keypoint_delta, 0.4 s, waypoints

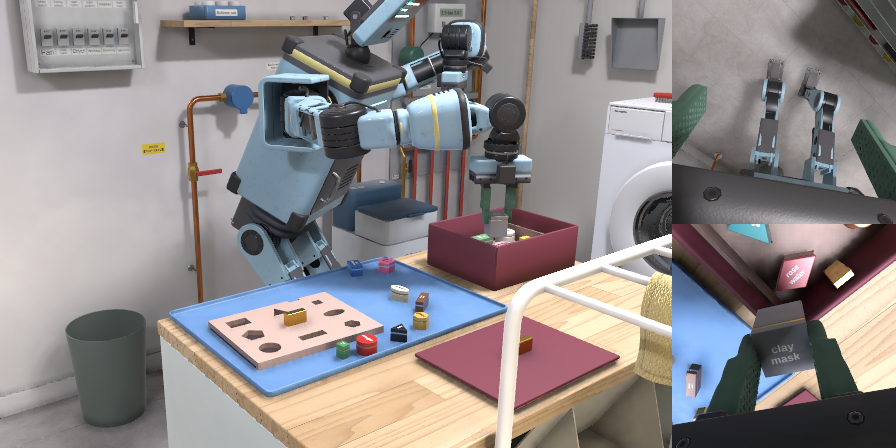R 322 385 1343, 0 100 0, 99 0 11, 35. L 324 264 1936, 0 100 0, -39 0 -92, 110. Base. Camera 535, 0 29 96, 100 0 0

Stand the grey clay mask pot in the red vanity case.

R615512593512501482490500518 L500500500
